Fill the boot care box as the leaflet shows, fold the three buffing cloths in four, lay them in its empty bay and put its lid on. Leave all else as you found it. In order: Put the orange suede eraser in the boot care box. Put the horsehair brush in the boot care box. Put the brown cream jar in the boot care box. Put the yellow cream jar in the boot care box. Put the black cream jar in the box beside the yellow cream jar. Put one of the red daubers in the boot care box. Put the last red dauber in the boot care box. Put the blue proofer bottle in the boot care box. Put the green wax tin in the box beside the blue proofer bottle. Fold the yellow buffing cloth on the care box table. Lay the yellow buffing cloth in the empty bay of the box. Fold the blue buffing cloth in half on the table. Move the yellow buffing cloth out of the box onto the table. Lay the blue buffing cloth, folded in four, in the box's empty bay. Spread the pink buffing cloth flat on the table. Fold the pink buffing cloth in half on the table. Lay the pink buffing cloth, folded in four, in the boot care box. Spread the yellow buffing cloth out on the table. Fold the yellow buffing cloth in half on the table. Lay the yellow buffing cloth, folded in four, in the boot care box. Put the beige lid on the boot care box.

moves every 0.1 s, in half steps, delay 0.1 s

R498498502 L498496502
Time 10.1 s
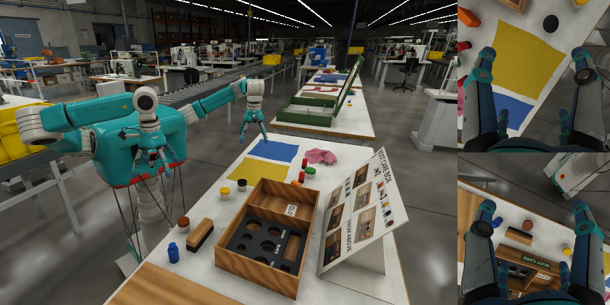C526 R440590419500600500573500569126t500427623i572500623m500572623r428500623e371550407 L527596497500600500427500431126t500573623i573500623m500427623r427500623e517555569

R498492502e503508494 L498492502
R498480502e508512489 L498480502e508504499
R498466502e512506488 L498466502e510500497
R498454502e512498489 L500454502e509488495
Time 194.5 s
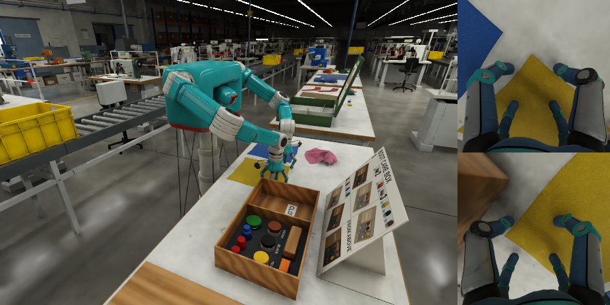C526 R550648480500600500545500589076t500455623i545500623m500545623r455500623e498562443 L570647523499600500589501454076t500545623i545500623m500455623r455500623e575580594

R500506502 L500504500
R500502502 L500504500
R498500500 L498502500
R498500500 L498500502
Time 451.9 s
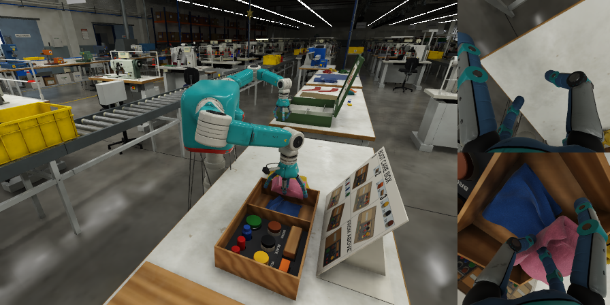C526 R552629437500600500545500589000t500496624i575500622m500510624r425500622e488555411 L590615628501600500599499488048t500531623i594500611m500469623r403500608e547551687

R489508480
R491506481
R490506483496500501500
R490508484494500503500
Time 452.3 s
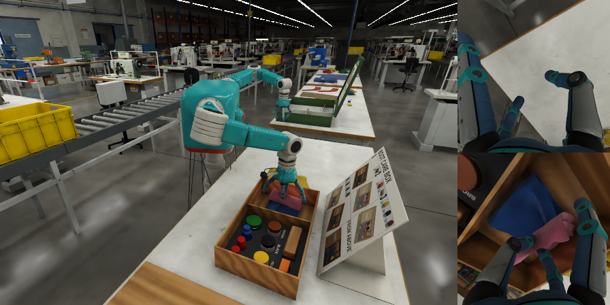C526 R549631433500600499545501589000t500496624i575500622m500510624r425500622e485553411 L590615628501600500599499488048t500531623i594500611m500469623r403500608e547551687

R490508484493500505500
R490508484494500503500
R493504489496500501500
hold
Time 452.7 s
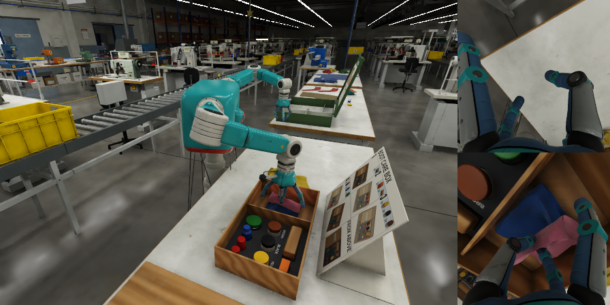C526 R548633429497600494545506589000t500496624i575500622m500510624r425500622e485553411 L590615628501600500599499488048t500531623i594500611m500469623r403500608e547551687

hold
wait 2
R497502495496500501500
R493508489494500503500
R492510487494500503500
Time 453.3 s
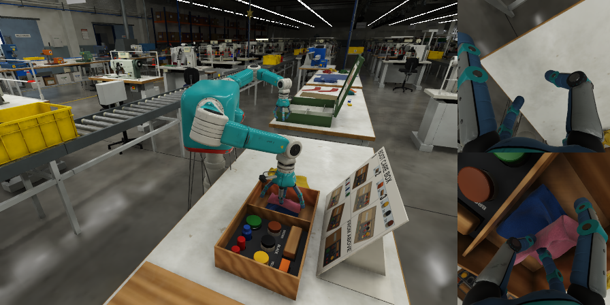C526 R547634429496600493545508589000t500496624i575500622m500510624r425500622e485554411 L590615628501600500599499488048t500531623i594500611m500469623r403500608e547551687

R492510487494500503500
R493510489494500503500
R495510489494500503500
R495508491494500503500
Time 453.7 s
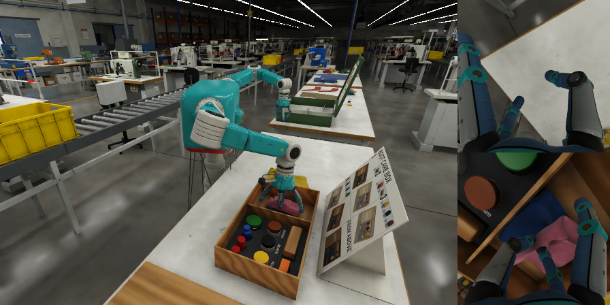C526 R546637426494599488545513588000t500496624i575500622m500510624r425500622e486556411 L590615628501600500599499488048t500531623i594500611m500469623r403500608e547551687

R495508493494500503500
hold
R498500498
hold
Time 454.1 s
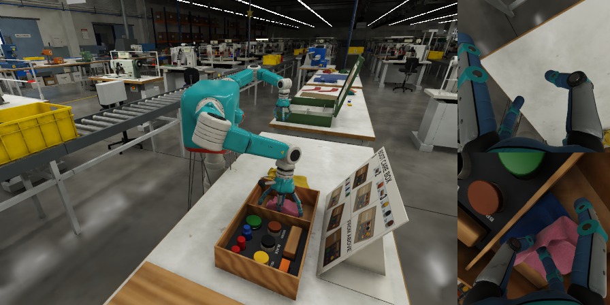C526 R545638425492599485544517588000t500496624i575500622m500510624r425500622e487557410 L590615628501600500599499488048t500531623i594500611m500469623r403500608e547551687

hold
Rr499500500
R500500500t500508494i505500498m500486492r494500497
R500500500500502500500t500496498i514500492m500498497r488500494
R500500502t500488499i516500490m500506499r484500491
R499500504t500488500i514500491m500508500
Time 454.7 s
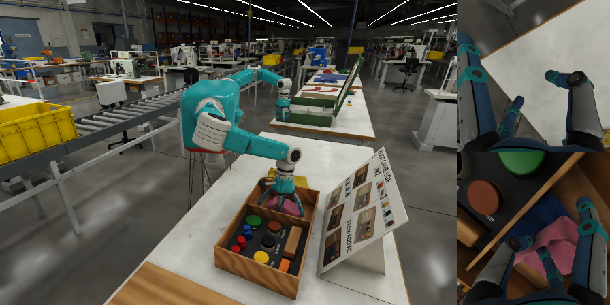C526 R545639424492598485545517588002t500493623i583500618m500509623r417500618e487557410 L590615628501600500599499488048t500531623i594500611m500469623r403500608e547551687

R501500504t500490500i510500492m500509501r490500492
Rt500496500m500505501r494500494
R500500502m500502500
Rt500501500i503500497
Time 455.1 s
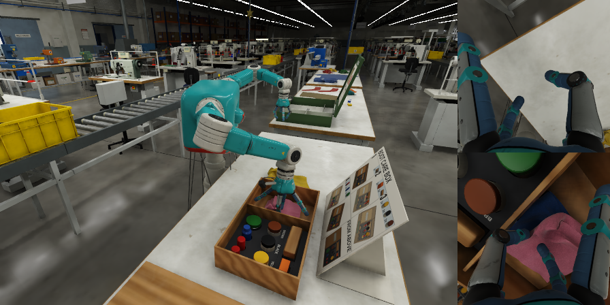C526 R546639425492598485545517588021t500482623i594500611m500517623r406500610e488558410 L590615628501600500599499488048t500531623i594500611m500469623r403500608e547551687

Ri503500497r499500500
R500492500r501500501
R500484500r500500501
R498478500
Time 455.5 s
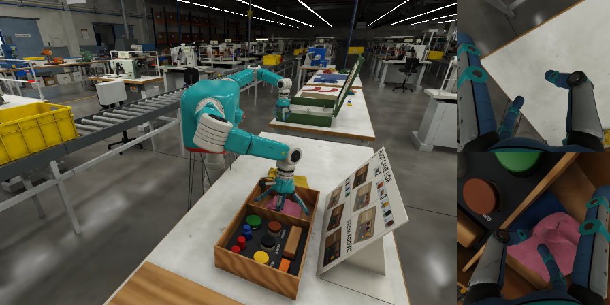C526 R546639425492598485545517588020t500483623i593500612m500517623r405500609e488557410 L590615628501600500599499488048t500531623i594500611m500469623r403500608e547551687

R498476500r499500499
R500476502
R499474504t500495500m500505500
R501474506502500498500
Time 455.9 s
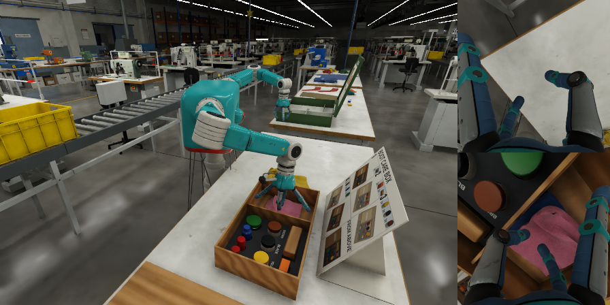C526 R546634425492598485545517588021t500483623i593500612m500517623r404500609e486555411 L590615628501600500599499488048t500531623i594500611m500469623r403500608e547551687

R501474508
R502470512506500497500
R505464519509500495500
R509456525509498495500
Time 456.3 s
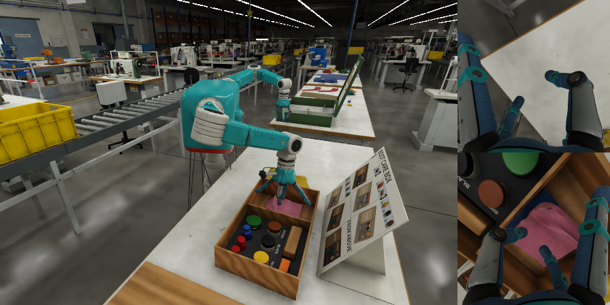C526 R546628428494599488546513588030t500478623i593500612m500522623r404500608e485552411 L590615628501600500599499488048t500531623i594500611m500469623r403500608e547551687

R508454527511498495500
R508454527511500495500
R507458525511500495500
R505464521509500495500
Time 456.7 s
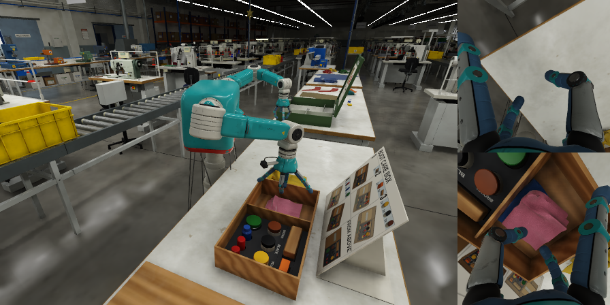C526 R549619434498600495545505589030t500478623i593500612m500522623r404500608e484549412 L590615628501600500599499488048t500531623i594500611m500469623r403500608e547551687

R504472517506500497500
R502480512504500499500
R503486508502500498500
R501492504
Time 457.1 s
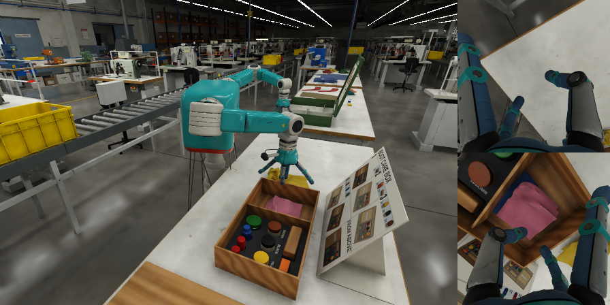C526 R550614437500600499545501589030t500478623i593500612m500522623r404500608e483548412 L590615628501600500599499488048t500531623i594500611m500469623r403500608e547551687

hold
hold
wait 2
B500500497
B500500488
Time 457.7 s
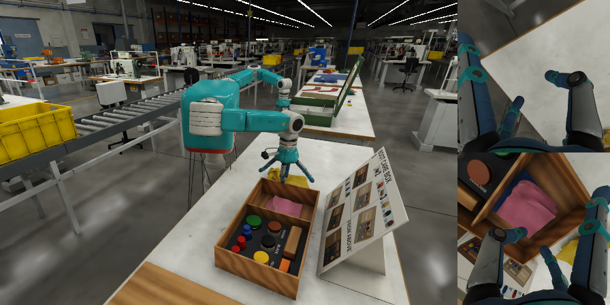C526 R550613437500600500545500589030t500478623i593500612m500522623r404500608e483548412 L590615628501600500599499488048t500531623i594500611m500469623r403500608e547551687

B500500474
R496496499 B500499460
L498496498 B500498449
R498498498 B500497440
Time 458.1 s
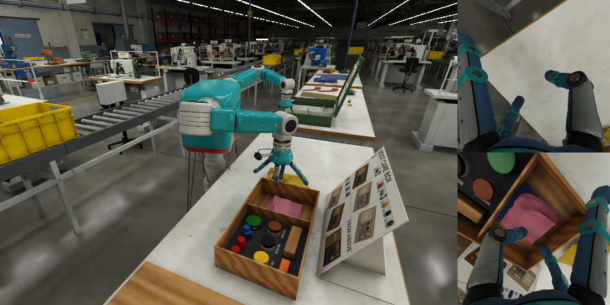C526 R540613433500600500553500585030t500478623i593500612m500522623r404500608e468548413 L595614620501600500598499480048t500531623i594500611m500469623r403500608e560551680

B500496432
R498498500500502500500 L500498498 B500494427
B500492426
B500490426
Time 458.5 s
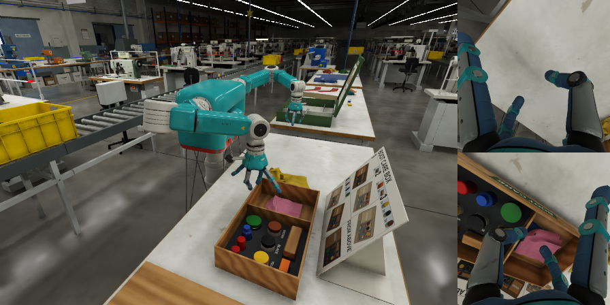C526 R517613426500600500567500574030t500478623i593500612m500522623r404500608e447547418 L604614600501600500593499463048t500531623i594500611m500469623r403500608e578551667

B500488428
B500486436
B500484445
B500482453
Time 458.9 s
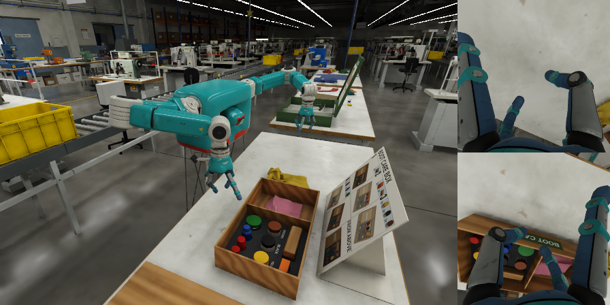C526 R487613422500600500582500557030t500478623i593500612m500522623r404500608e414547433 L612614571501600500582499442048t500531623i594500611m500469623r403500608e604551641

L500498502 B500480462
B500479474
R500498500 B501478484
R500496502 L497498504
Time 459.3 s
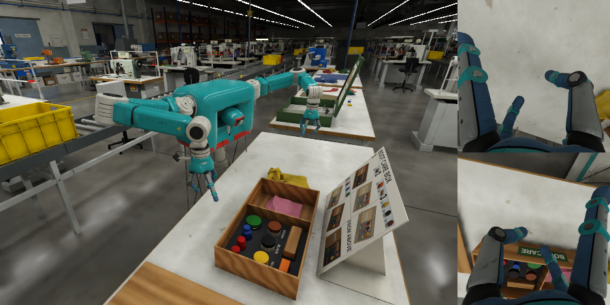C526 R475614423500600500587500549030t500478623i593500612m500522623r404500608e405547439 L613615561501600500576500435048t500531623i594500611m500469623r403500608e610551633

hold
R500496502500498500500
R500498500
hold
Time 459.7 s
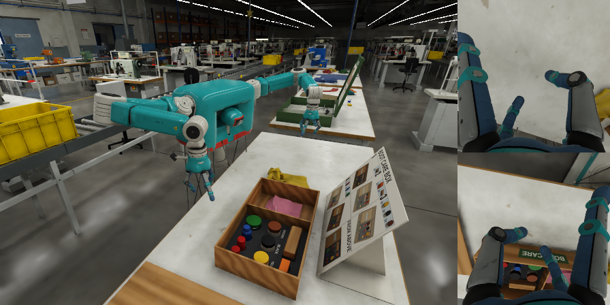C526 R474613424500600500587500549030t500478623i593500612m500522623r404500608e404548440 L613615560501600500576499434048t500531623i594500611m500469623r403500608e610551632

L497496504
hold
hold
R501498504500496500500t500497500m500503500 L497498492500504500500t500498500m500502500 B500500500
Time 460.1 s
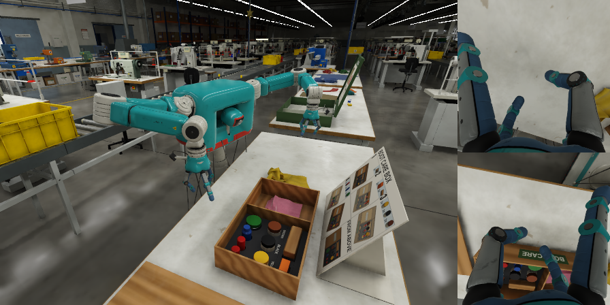C526 R473613424500600500587500549030t500478623i593500612m500522623r404500608e404548440 L613615560501600500575499434048t500531623i594500611m500469623r403500608e610551632

R505496507500492500500t500492500m500508500 L492500483500506500500i502500498m500504499
R506494513500488500500 L486500472500512500500t500494498i500500499m500510497r502500502
R522498515500482500500 L489502462500516500500t500498500i502500498m500503500r501500500
R532498517500476500500 L485506447500520500500t500494498i502500498m500507498r502500501
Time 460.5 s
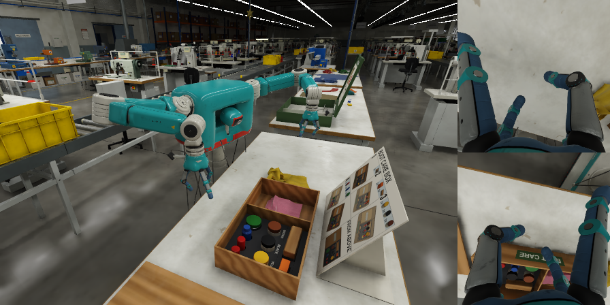C526 R472613426500600500585500552042t500472623i593500612m500527623r404500608e403548441 L610615556501600500572499430042t500528623i593500611m500473622r404500609e612551628

R529496524500472500500 L476504440500524500500t500502501m500496502r499500499
R526494532498470500500 L472504427500530500500r497500497
R526496530500468500500 L473506418500532500500r497500497
R528496528500468500500 L474508412500532500500r497500497
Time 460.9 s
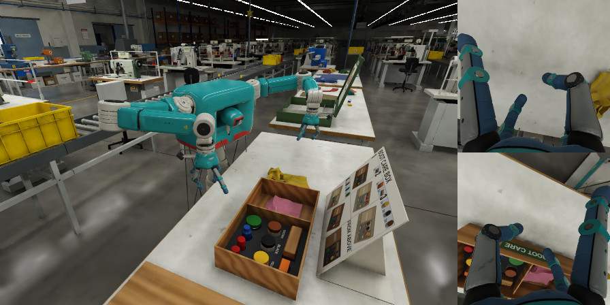C526 R482613431500600499570501571046t500471623i593500612m500530623r404500608e411553435 L606617541500600500556500417041t500527623i592500612m500473623r407500611e615555610

R528496530500468500500 L474508414500532500500
R528496532500466500500 L471508417498532500500
R530494532500466500500 L471508419498532500500e487506419
R532494531500468500500 L474510424500530500500e484508423
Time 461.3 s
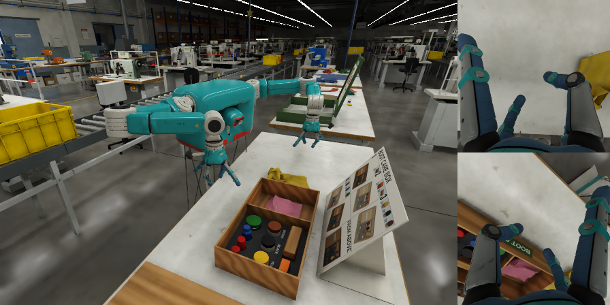C526 R488613436500600500553500585046t500471623i593500612m500530623r404500608e416557432 L601619525500600500537500407043t500528623i592500612m500472623r407500612e614558596

R532496529500468498500 L479512432500528500500
R530496530500466500500 L481512445500522500500
R530496532500466500500 L484512455498516500500
R530496530500468500500 L487512460498514500500
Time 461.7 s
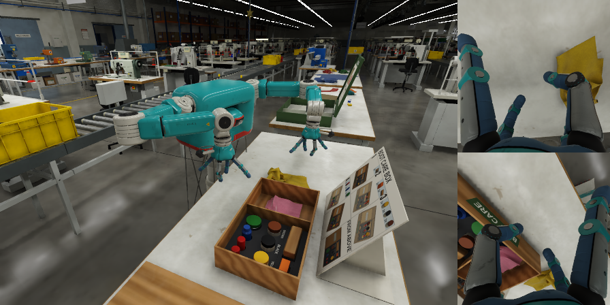C526 R495612443500600500530500596046t500471623i593500612m500530623r404500608e424561429 L596622510500600501517501401043t500528623i592500612m500472623r407500612e610561581

R530496530500468500500 L489514462500512500500
R530496530500466500500 L489514464500510500500
R532496531500466500500 L489516464500508500500
R532494531500468500500 L489518464498508500500
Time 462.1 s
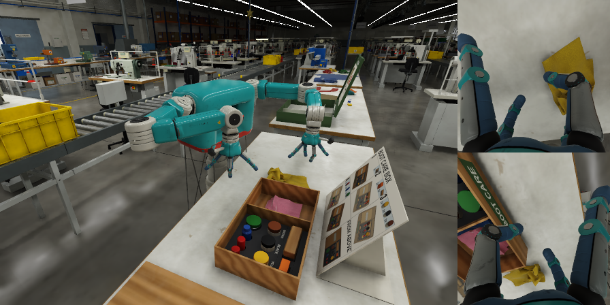C526 R502612449500600500505500600046t500471623i593500612m500530623r404500608e433564426 L594626501500600500508500400043t500528623i592500612m500472623r407500612e606563572

R532496531500468500500 L489518466498510500500
R530496530500466500500 L491520466500510500500
R528496530500466500500 L491520466500510498500
R528494528500470498500 L489520466500510498500
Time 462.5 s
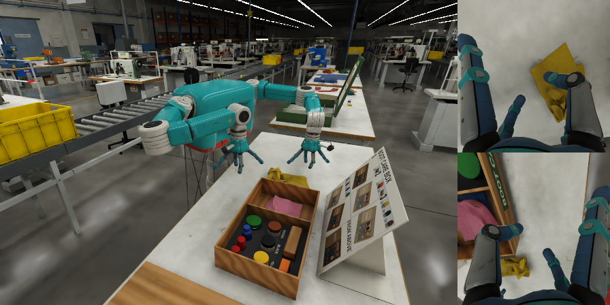C526 R510611456499600500477500597046t500471623i593500612m500530623r404500608e447568425 L592631492500600500500500400043t500528623i592500612m500472623r407500612e600568563

R526496528500472498500 L489518466500510500500
R521496523500476500500 L490518468498508500500
R518496519500480500500 L492518471498508500500
R512496514500486500500 L493514477500508500500
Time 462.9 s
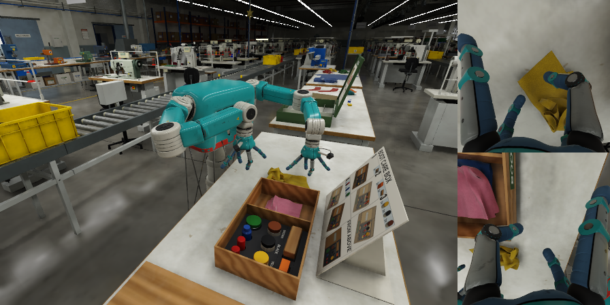C526 R515611461500600500458500591046t500471623i593500612m500530623r404500608e454569426 L589636485500600500493500400043t500528623i592500612m500472623r407500612e595571556

R507496509500492500500 L494510483
L495502493500502500500
R500498502 L498498500
hold
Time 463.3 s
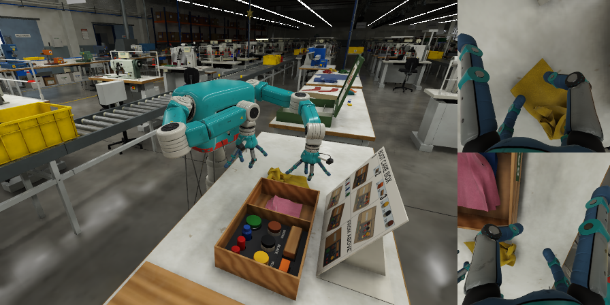C526 R517611463500600500453500588046t500471623i593500612m500530623r404500608e456569426 L588638481500600500490500401043t500528623i592500612m500472623r407500612e592572553

hold
hold
hold
hold
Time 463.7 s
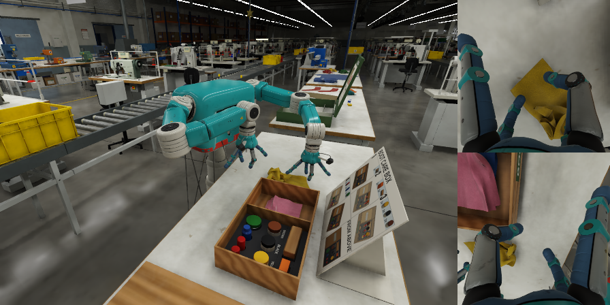C526 R517611463500600500453500588046t500471623i593500612m500530623r404500608e456569426 L589638482500600500490500401043t500528623i592500612m500472623r407500612e592572553

hold
hold
L498504500
L498512500
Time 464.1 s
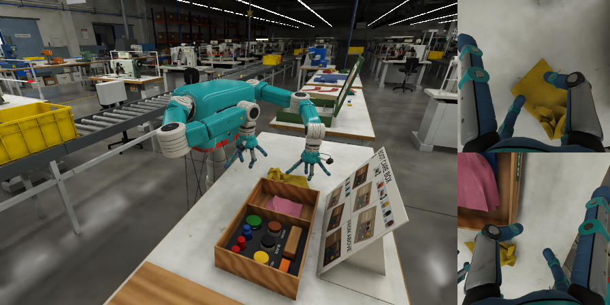C526 R517611463500600500453500588046t500471623i593500612m500530623r404500608e456569426 L589638482500600500490500401043t500528623i592500612m500472623r407500612e592572553

L498520500
L498524500
R498496502 L498526500498500498500
L498524502
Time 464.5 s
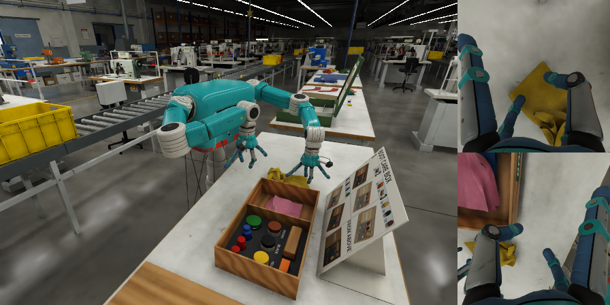C526 R517611463500600500453500588046t500471623i593500612m500530623r404500608e456569426 L588643481500600500490500401043t500528623i592500612m500472623r407500612e591575553

L498518502
L500510500
L500506500
L498506502
